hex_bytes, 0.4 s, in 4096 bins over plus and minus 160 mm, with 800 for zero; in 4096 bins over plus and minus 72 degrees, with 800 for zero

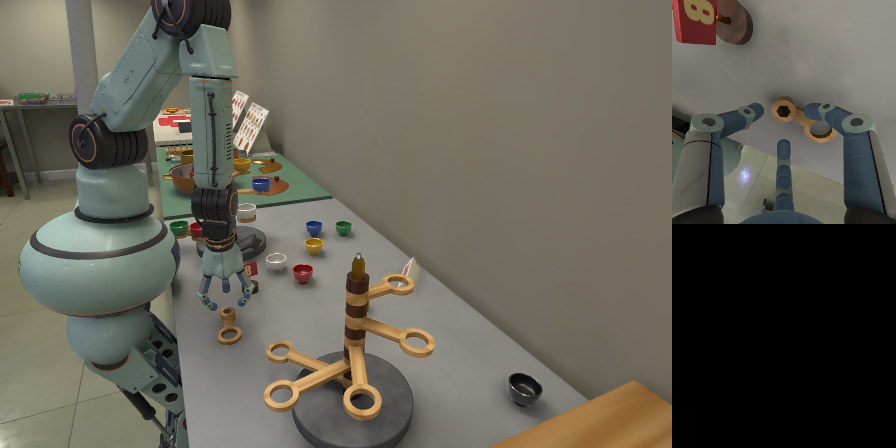R -243 532 775, -3 99 13, 28 14 -95, 53, tips 0 -35 147, 30 17 146, -30 17 147. Base. Camera 595, 1 40 92, 100 -2 0

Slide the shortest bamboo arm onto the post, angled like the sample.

7D080E98580780A7F1A15800800800800800800800800800800800800
